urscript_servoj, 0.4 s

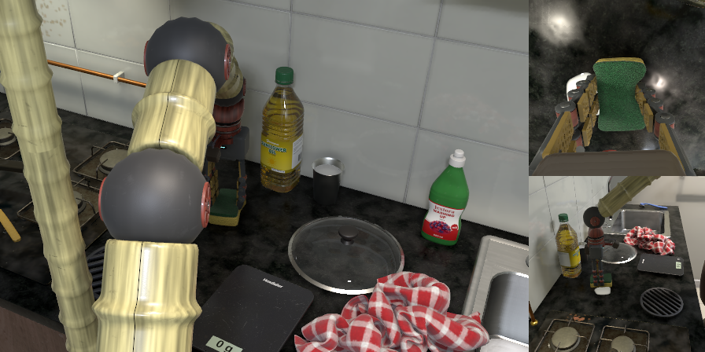R joints -71 41 22 64 0 53 9, 267 688 35, -1 0 -100, 88 -47 -1, 47. Torso joints 262. Camera 52 -379 856, 22 79 -57, 97 -26 2
servoj([-1.2376, 0.7103, 0.3819, 1.1135, 0.0071, 0.9321, 0.1524])
rq_move(164)
set_torso([0.262])

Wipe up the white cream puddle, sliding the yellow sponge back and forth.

servoj([-1.3089, 0.7408, 0.3679, 1.0801, 0.0064, 0.9501, 0.2245])
rq_move(168)
